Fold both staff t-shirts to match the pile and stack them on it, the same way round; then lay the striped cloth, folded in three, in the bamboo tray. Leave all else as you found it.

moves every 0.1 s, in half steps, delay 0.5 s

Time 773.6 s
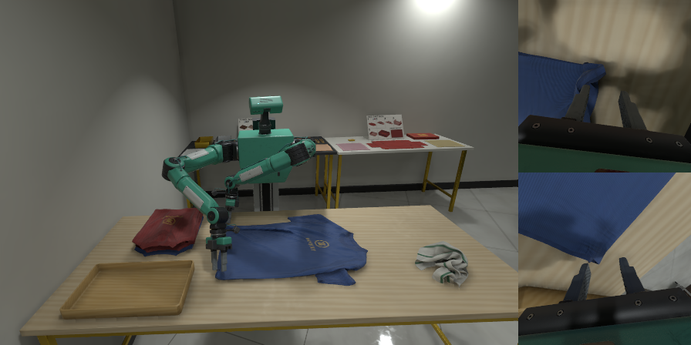C520 R451691476502588453578469445044e390610566 L449691575483598490496510599044e540595560

L502498501
hold
hold
R504490507501512496506 L538476496500500500505
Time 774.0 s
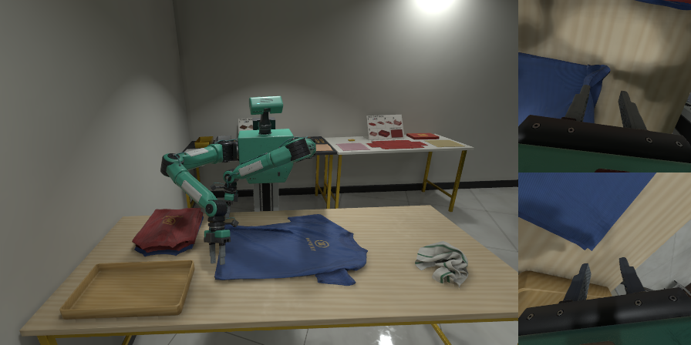C520 R450683476502588453578469445044e389606567 L448683575483598490497510599044e540590561

R505486512503524490500 L577456490
R509480513504530486500 L599448487e599456494
R507482512506530487500 L602454490
R505482512504530486500 L603468493501500498500
R505484514504530486500 L607482494503500495500
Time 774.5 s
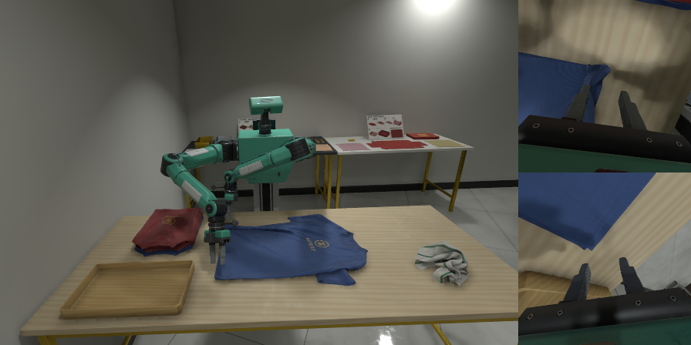C520 R450683476502588453578470445044e389606567 L448683575483598490497510599044e540590561

R507482512504530486500 L609494494503500495500e599490508
R507482512506530487500 L611498497503500495500e600490512
R507482512506528487500 L610500499503500495500e601494517
R507482512504530486500 L611500497503500495500e604500522
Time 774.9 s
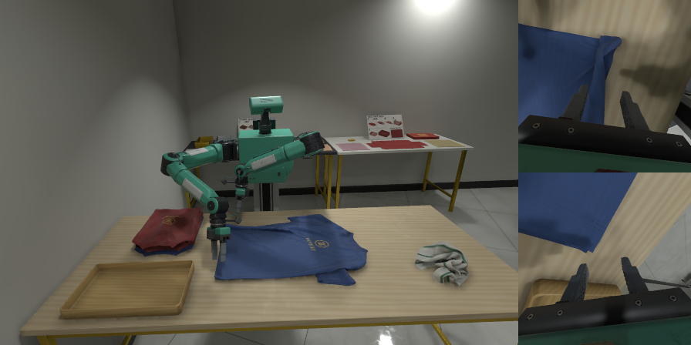C520 R451680477500589455565466433050e389605567 L463675573482598489497510599049e559582560

R507484512504530486500 L611500497503500495500e606502529
R507484512506530487500 L611500497502500494500e605504534
R507484514506530487500 L611500497502500494500e605506541
R507482514504530486500 L611502497503500495500e603508548
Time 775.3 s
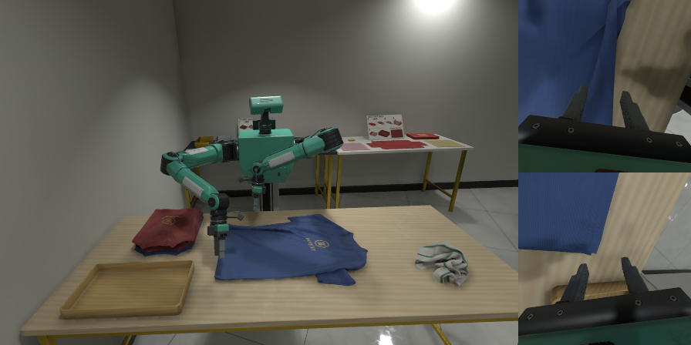C520 R452677480500591458543463418050e389604567 L488672571485598491497509600049e580579562

R507482514503530488500 L610500499503500495500e603510555
R508482515505528489500 L608500498503498495500e600514560
R512482526507526488500 L608500498503500495500e596516567
R514484541509522490500 L609502496503500495500e592518572
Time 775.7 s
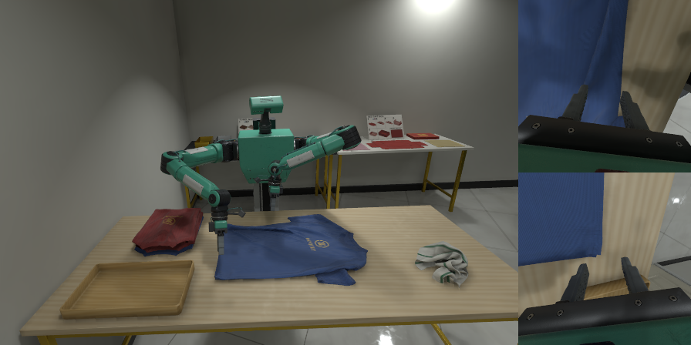C520 R453674482500592462521462410050e389603567 L511672570488599493497507600049e602579568

R520486563514508495500 L608500498502500494500e587520577
R527486584521496499500 L609498496502500494500e582524582
R530488595524488502500 L607500496503500495500e579544583
R532486596524488502500 L607500496503500495500e576558587
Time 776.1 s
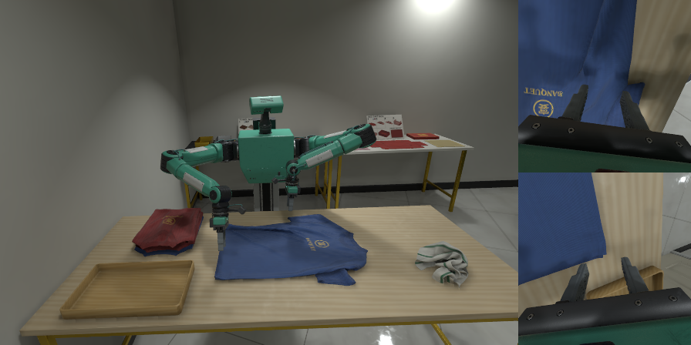C520 R454671484500593464500464407050e388602568 L531673569491599495498505600049e624581579

R532486596522488502500 L609502496503500495500e567558589
R532488598522488502500 L607500496502500494500e557558588
R530488597524488502500 L607500496502500494500
R528488590522490502500 L600500496502500494500
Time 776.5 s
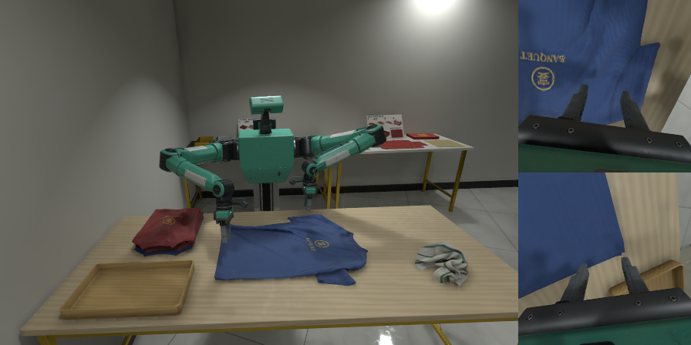C520 R459668496502597474489474404050e386600569 L557673568494600497498503600049e643585596

R517492559514492502500 L563498498
R506496524
L499496498501500498500
L496498499
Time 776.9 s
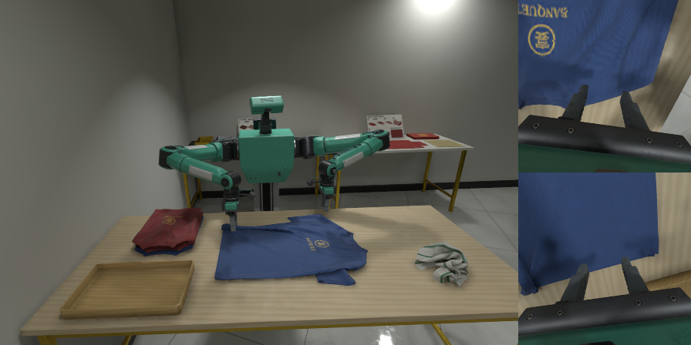C520 R465665513502599488496488401050e386597570 L577674567497600499498501600049e657597616

hold
hold
hold
L495496503
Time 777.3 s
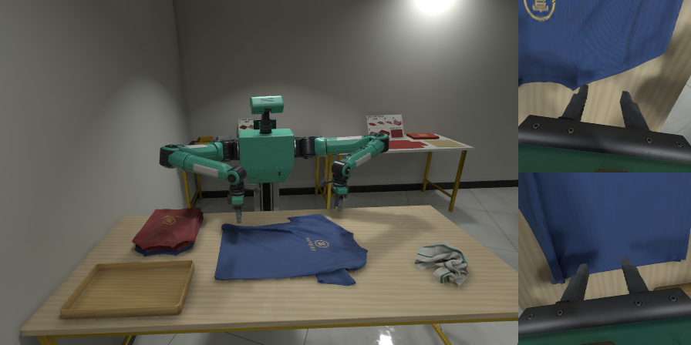C520 R469664528500600500503500400050e386597570 L594674567499600500498500600049e662603627

hold
hold
hold
R490510485 L504504464
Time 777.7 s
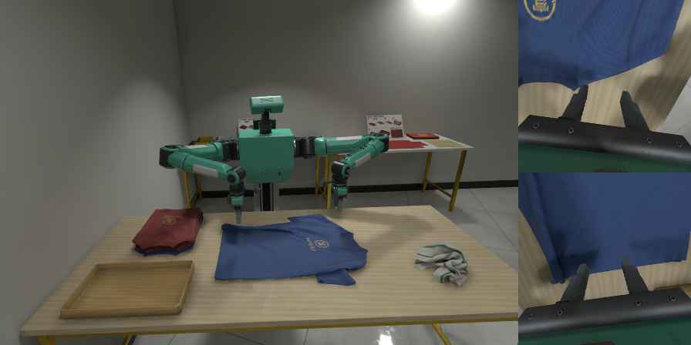C520 R469664528500600500503500400050e386597570 L594674567500600500498500600049e662603627

R480522468 L507510427
R474530458 L510512408e471478432
R474530458e505510495 L510512408
R475524460e505508495 L510508409
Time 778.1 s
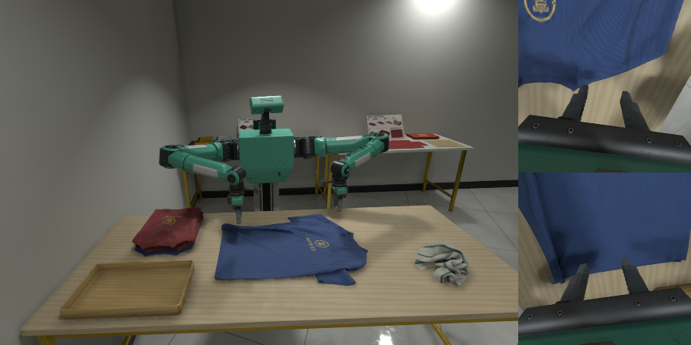C520 R469664528500600500503500400050e386597570 L593674567500600500498500600049e662603627

R477522463e506514493 L509510413
R477524461 L511510412
R476528458 L510512409
R474528460 L510512409
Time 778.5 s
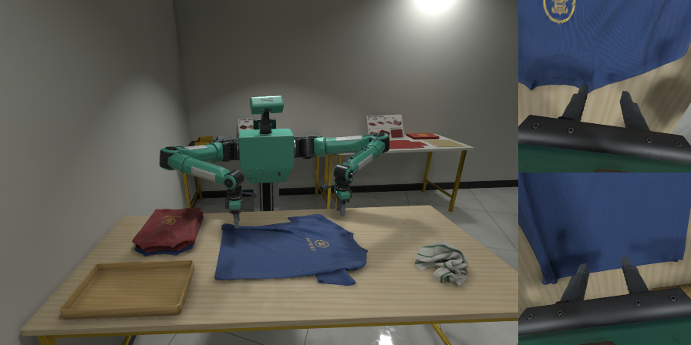C520 R466668523500600501503501400050e386599569 L595676555500600501498499600049e659600618

R475526460 L510510409e457502437
R475526460 L512508410e455504438
R477524461 L510508409e451508437
R475526462 L509510411e448512438
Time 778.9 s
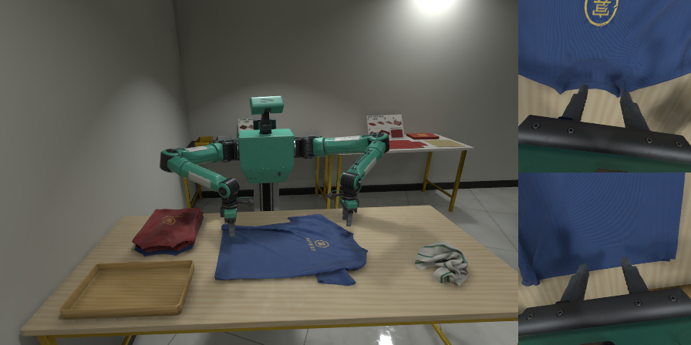C520 R462673514500600501503500400050e387602568 L597679536500600501498499600049e653598606

R477524463 L508510417
R485514477 L506506448
R495504495 L503500482
hold
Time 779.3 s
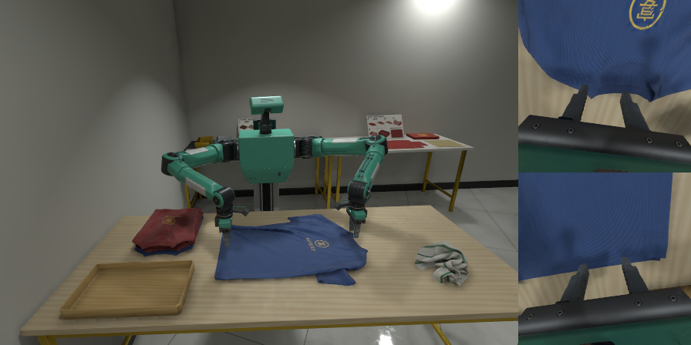C520 R457679506500600501503501400050e389605567 L599681519500600501498499600049e644599593

R499496504
hold
hold
L498500499
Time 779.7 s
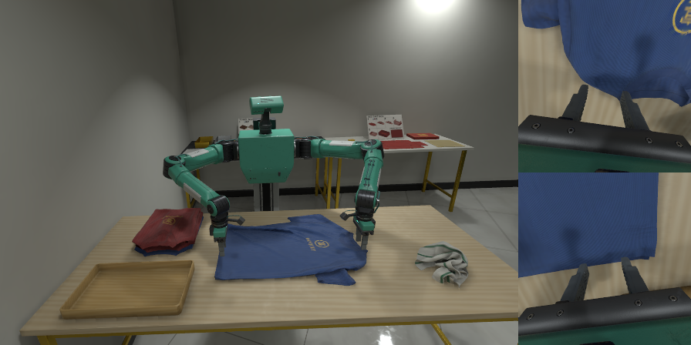C520 R452684497500600501503501400050e391609565 L602684500500600501498499600049e636601583

R498498501
R498498501
hold
hold
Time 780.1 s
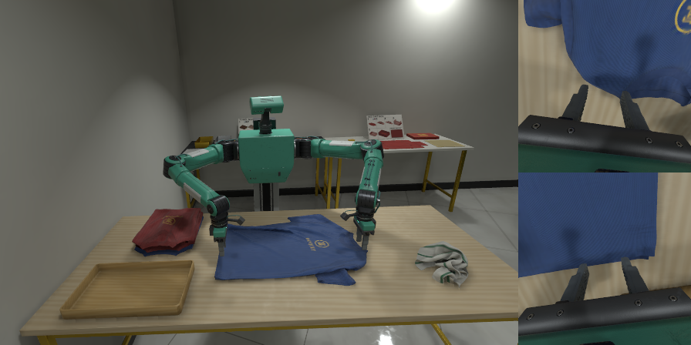C520 R452684498500600500503500400050e391609565 L602684500500600500498500600049e636601583

R495518503 L498518499
R491540502 L496540499
R489552501 L494552498
R494550500 L497552497
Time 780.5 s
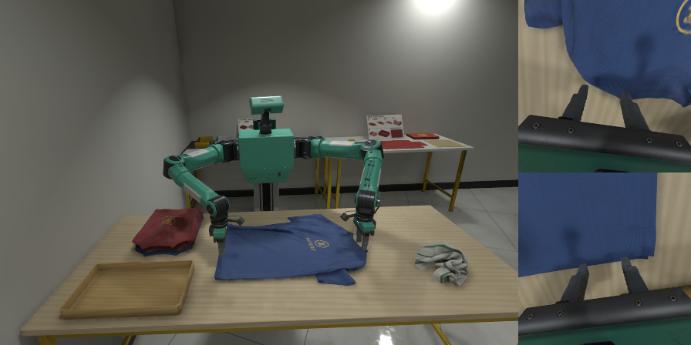C520 R452684497500600500503500400050e391609565 L602684500500600501498499600049e635602583

R495548503 L498550499e484522483
R497546503 L498548501498500499500
R499536502 L498536501
R499524502 L499526502
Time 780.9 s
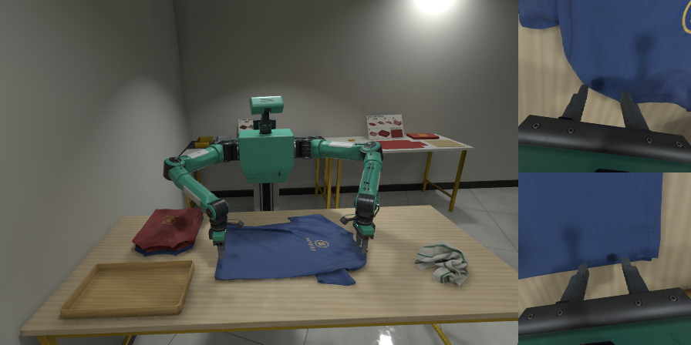C520 R451690497500600500503500400050e391611565 L601690499500600501498499600049e635604582

R499512502
hold
hold
L499502502
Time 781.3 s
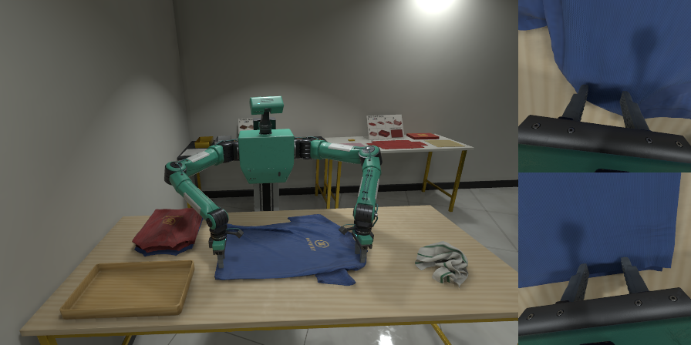C520 R450700497500600501503501400050e391616565 L601701499500600500498500600049e633608579

hold
R499504502500502500490 L499502502500500500490
R499504502500502500490 L499502502500500500490
R499504502500500500490 L499502502500500500490
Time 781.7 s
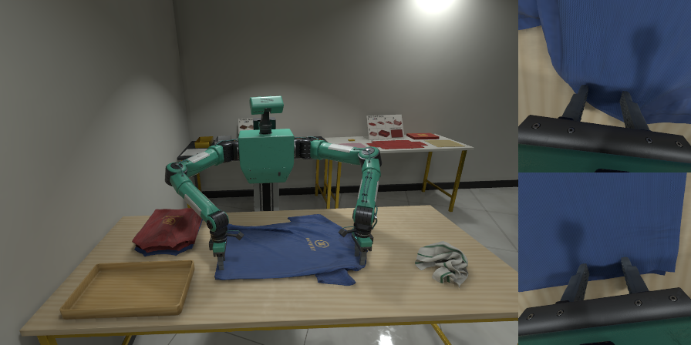C520 R450702497500600500503500400050e392618564 L601703499500600500498500600049e633610579

R499504504500500500490 L499502502500500500490
R499504504500500500490 L499502502500500500490
R499504502500500500490 L501502502500500500490
R498504501500500500490 L501502502500500500490
R498504501500500500490 L499502502501500498490
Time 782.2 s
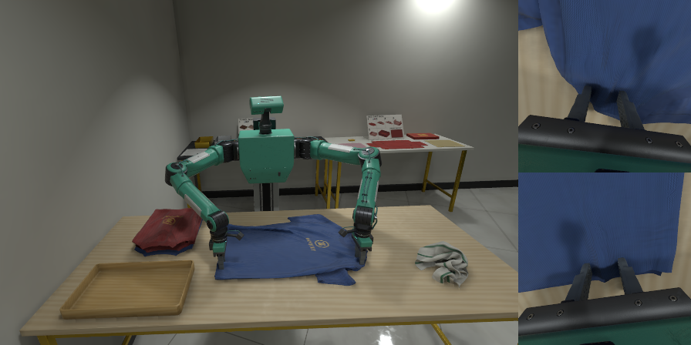C520 R450702497500600500502500400037e392618564 L601703499500600500498500600037e632610579

R499504502500500500491 L499500502501500498491
R499504502500500500494 L499500502500500500494
R499504502500500500495
hold
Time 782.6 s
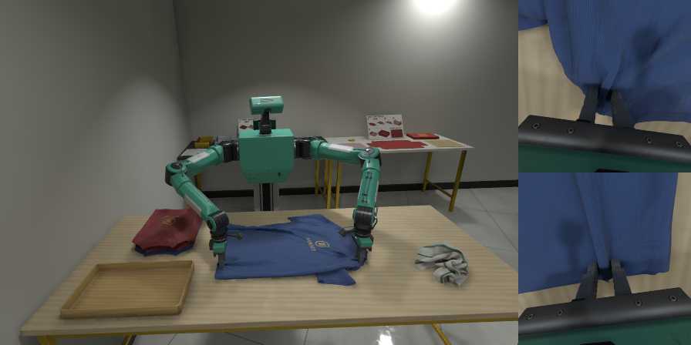C520 R451702497500600500503500400021e392618564 L601703499500600500498500600020e633610579

hold
hold
R497504503500500500490
hold
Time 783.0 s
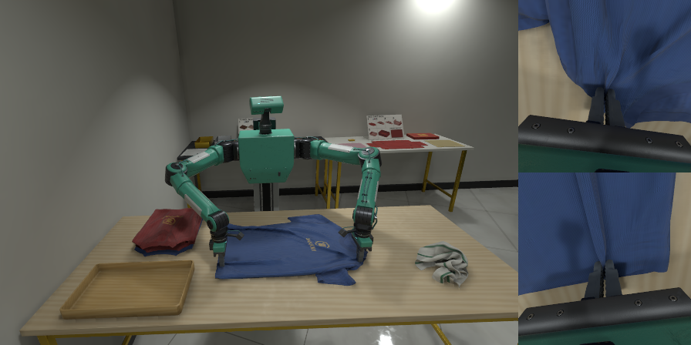C520 R451702497500600500503500400004e392618564 L601703499500600500498500600004e632610579

hold
hold
hold
hold
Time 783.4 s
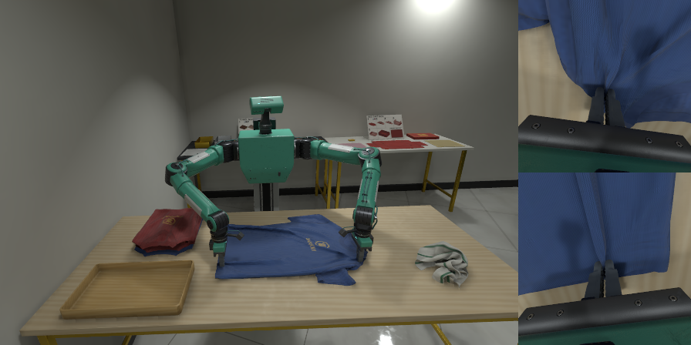C520 R451702497500600500503500400003e392618564 L601703499500600500498500600004e633610579

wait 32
R498480516 L500476516
R496454530 L500452531
R498436539 L500434539
R497434541e477462517 L499432543e524466527
R497438541 L499436541e520464526
R497440541 L501440542
R497442543 L501442544
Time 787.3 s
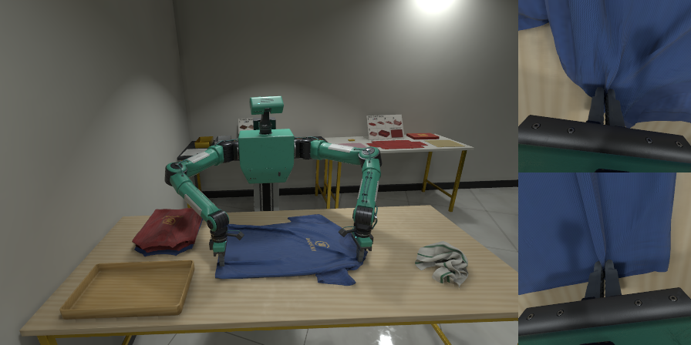C520 R450701498500600500503500400003e391617565 L601702500500600500498500600004e634609580

R498442545 L498442547
R498444547 L497442549
R497444549 L499444549
R497446549 L499444549
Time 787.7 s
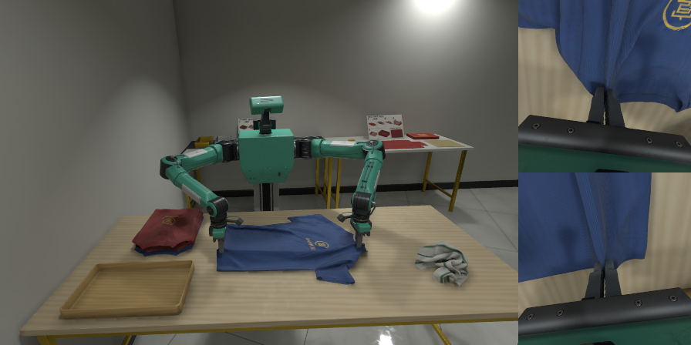C520 R450688506500600499503499400003e385609569 L601688507500600499498501600004e640602587

R498446547 L499444549e516480531
R498446547 L499444549502500501500
R497444549 L499446551
R497444549 L499446551
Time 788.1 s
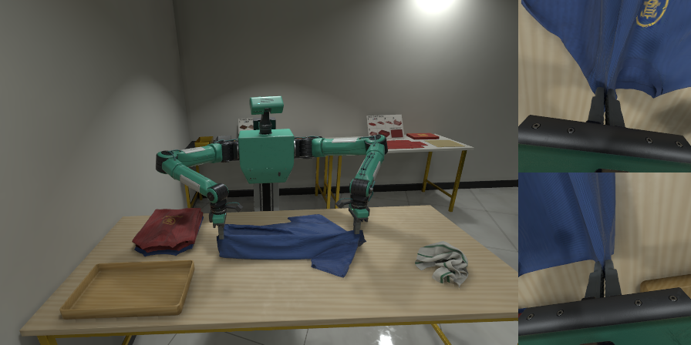C520 R450676515500600499502499400003e379604574 L601677516500600499498501600004e646597595

R497446549e486476521 L499446551
R498446547e486476521 L499444549
R498446547e486474523 L497446549
R497444549 L499446549
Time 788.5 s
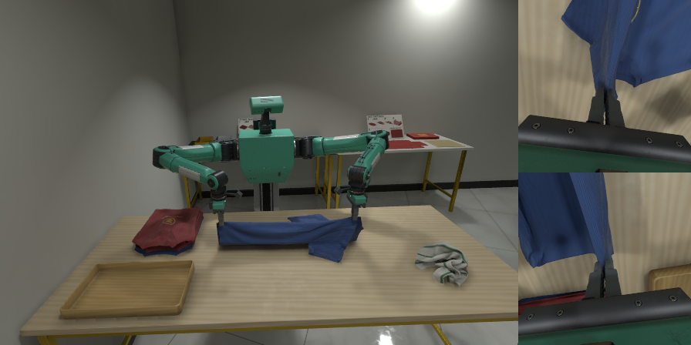C520 R449665524500600499502499400003e374599579 L601665526500600499498501600004e651594604

R497446549 L499446549
R497446549 L499444549
R497444549 L499444549e505486526
R497446549 L497444551e507486529
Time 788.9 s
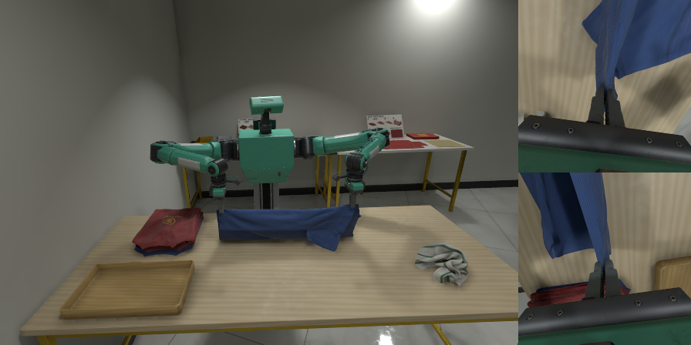C520 R449655533500600499502499400003e370594584 L600655535500600500498500600004e655592612

R498446547 L497444549e508496525
R497446549502500499500 L499446549e506498522
R499444549 L499446549
R497444549 L499444549
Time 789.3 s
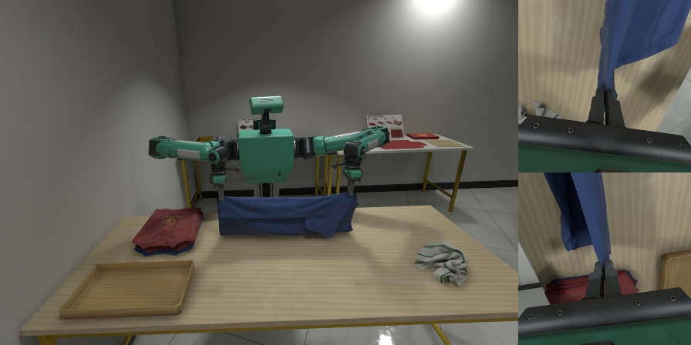C520 R448643543500600499502499400003e367590589 L600643546500600500498500600004e658592620

R498450545 L498448547
R498468531 L500466531
R499486512
L499498502
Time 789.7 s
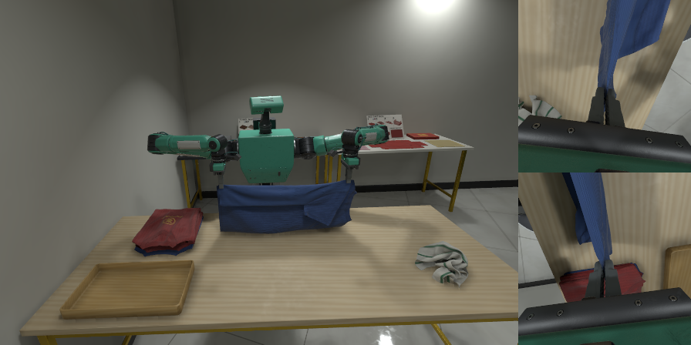C520 R448632553500600500502500400003e365586594 L600632556500600500498500600004e660591626

hold
L498498501501500498500
hold
L499498504
